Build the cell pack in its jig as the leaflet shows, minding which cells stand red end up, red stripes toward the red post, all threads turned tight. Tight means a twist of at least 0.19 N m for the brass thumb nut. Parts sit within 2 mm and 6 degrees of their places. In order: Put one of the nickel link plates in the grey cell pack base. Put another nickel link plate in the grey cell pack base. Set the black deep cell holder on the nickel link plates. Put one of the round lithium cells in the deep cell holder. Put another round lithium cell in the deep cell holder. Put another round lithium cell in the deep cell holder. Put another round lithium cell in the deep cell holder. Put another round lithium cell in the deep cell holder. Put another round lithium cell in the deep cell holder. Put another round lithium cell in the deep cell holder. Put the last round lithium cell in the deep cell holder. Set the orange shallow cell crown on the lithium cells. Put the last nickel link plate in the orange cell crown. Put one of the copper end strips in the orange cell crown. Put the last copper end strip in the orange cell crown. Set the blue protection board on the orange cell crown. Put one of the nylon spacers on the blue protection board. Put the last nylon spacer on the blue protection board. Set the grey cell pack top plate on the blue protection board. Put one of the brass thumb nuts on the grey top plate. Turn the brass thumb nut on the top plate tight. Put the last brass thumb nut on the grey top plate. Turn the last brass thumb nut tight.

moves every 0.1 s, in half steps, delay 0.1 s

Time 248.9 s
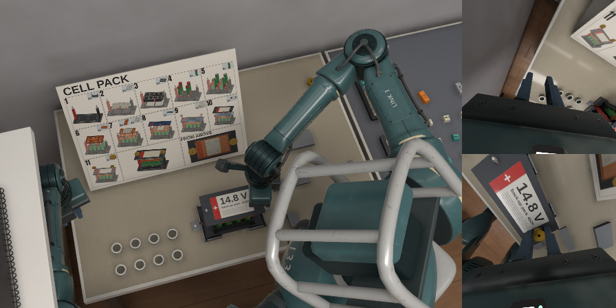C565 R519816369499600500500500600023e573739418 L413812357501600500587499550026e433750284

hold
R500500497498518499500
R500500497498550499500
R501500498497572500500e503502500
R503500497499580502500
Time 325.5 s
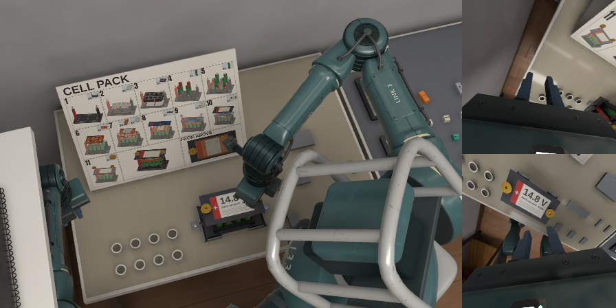C565 R518794361499600500554501584032e569728416 L413812357501600501587499550026e433749284

hold
hold
hold
hold
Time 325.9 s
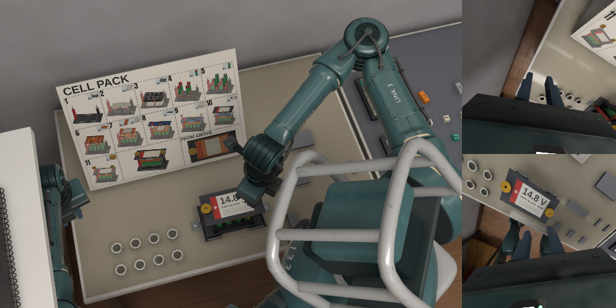C565 R518794361499600500554501584032e569728416 L413812357501600500587499550026e433749284

hold
hold
hold
hold
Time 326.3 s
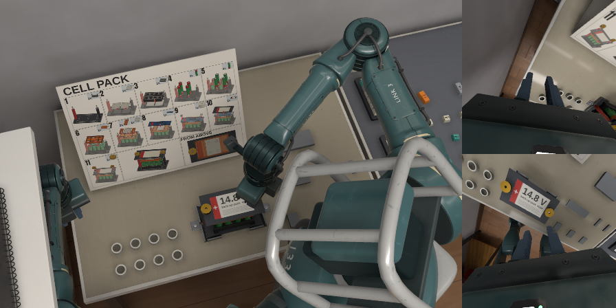C565 R518794361499600500554501584032e569728416 L413812357501600500587499550026e433749284

done
